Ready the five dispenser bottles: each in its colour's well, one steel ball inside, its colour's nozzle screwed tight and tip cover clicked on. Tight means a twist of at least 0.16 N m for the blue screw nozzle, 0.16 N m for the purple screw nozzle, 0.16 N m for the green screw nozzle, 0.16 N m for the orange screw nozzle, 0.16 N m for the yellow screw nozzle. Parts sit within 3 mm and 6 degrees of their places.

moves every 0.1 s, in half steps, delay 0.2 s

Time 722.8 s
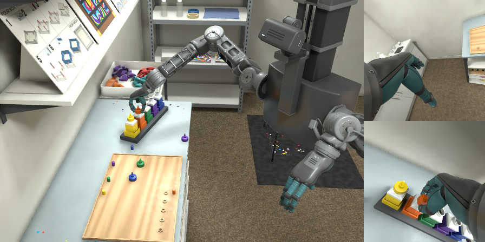C533 R442744654499600498413501550027t515526624i524567625m507568625r490542556e539660683 L581682435500600500581500558096t515512623i521394624m504394625r487393622e679679437

R503502499499610497500
R503502499499572497500
R503502499501530498500
hold
R501502498
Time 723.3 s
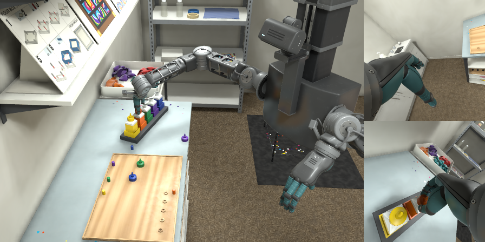C533 R442744653497600498485502599027t515526624i524567625m507568625r490542556e525682676 L581682435500600500581500558096t515512623i521394624m504394625r487393622e679679437

hold
Rt502513497i499494499m499493498
R500500500t500503500i500499500m500498500
Rt500498500i500501500m500501500
R500500500498498499500t500497500i500504500m501504500
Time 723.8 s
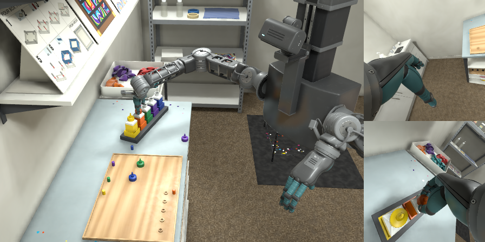C533 R442744653498600498488501599027t515526624i524567625m506568625r490542556e524683675 L581682435500600500581500558096t515512623i521394624m504394625r487393622e679679437

R500500500498496499500t500494500i500507500m500507500r500500501
R500500500500494500500t500490500i500511500m500510500r500499505
R500500500502480501500t500492500i500508500m500507500r500498506
R500500500502442501500r500498506
R499500502502406501500r500499505
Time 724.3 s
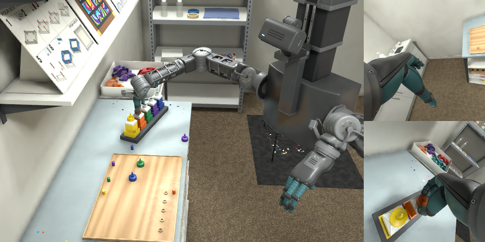C533 R442744653498600498485502599042t515519624i524575625m507576625r490542558e525683676 L581682435500600500581500558096t515512623i521394624m504394625r487393622e679679437

R501498503504390502500e564398529
R502498501502388501500r500500502
R503500499501390503500
R502500501501398503500
R500498500501418503500e525458498
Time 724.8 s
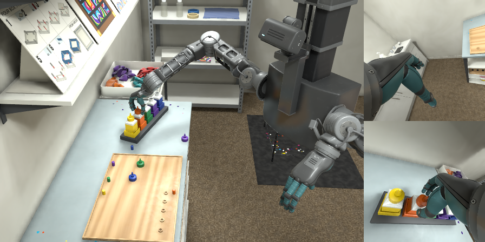C533 R442745654499600499421500561050t515514624i524579625m507580625r490540565e537663682 L581682435500600500581500558096t515512623i521394624m504394625r487393622e679679437

R498496499499438502500
R498498499499450502500
R500500500500452500500
R499500502502452501500
R498500504502452501500
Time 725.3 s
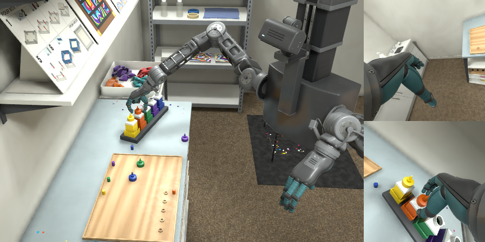C533 R442745653499600499400499496051t515514624i524579625m507580625r490540566e543654682 L581682435500600500581500558096t515512623i521394624m504394625r487393622e679679437

R499500502502452501500
R501500498502450501500
R501500498502446501500
R500502500502436501500
R500502500502424501500
